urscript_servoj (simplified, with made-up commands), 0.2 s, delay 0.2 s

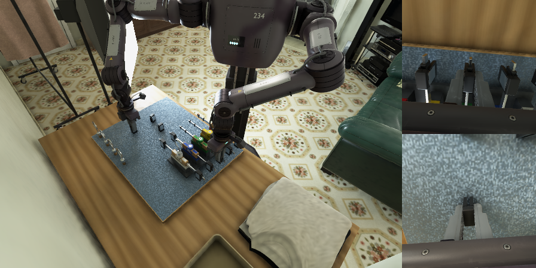R joints 83 90 -119 103 -54 -7 129, 315 -473 808, 0 1 -100, 49 87 0, 14. L joints 86 4 -115 87 -64 -3 51, 412 -26 835, 0 0 -100, 85 -53 0, 14. Torso joints 774. Base. Camera 958 25 1542, -67 -16 -73, -24 97 0
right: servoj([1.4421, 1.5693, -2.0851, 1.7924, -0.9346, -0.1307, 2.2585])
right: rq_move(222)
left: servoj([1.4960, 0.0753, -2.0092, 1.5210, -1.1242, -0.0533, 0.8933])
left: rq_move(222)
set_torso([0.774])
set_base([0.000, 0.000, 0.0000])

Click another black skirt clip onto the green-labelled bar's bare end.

right: servoj([1.4630, 1.5818, -2.0340, 1.9149, -1.0353, -0.1718, 2.1503])
right: rq_move(255)
left: rq_move(255)
set_base([0.000, 0.000, 0.0001])
